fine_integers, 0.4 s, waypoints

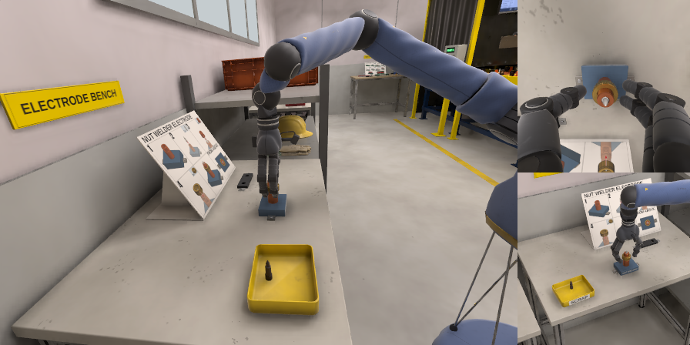R 839 -121 81, -1 0 -100, 16 99 0, 60, tips 0 -42 176, 15 41 178, -15 40 178. Base. Camera 813 608 425, 8 -92 -38, -100 -6 -8
83935,-12069,8100,-2502,-31260,24,5968,0,-4155,17645,1517,4117,17815,-1517,4011,17829,0,0,0

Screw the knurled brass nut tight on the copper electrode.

83807,-11992,12504,-1181,-31616,7,9558,0,-6329,17644,1517,6120,17817,-1517,6180,17828,-1,-3,-3
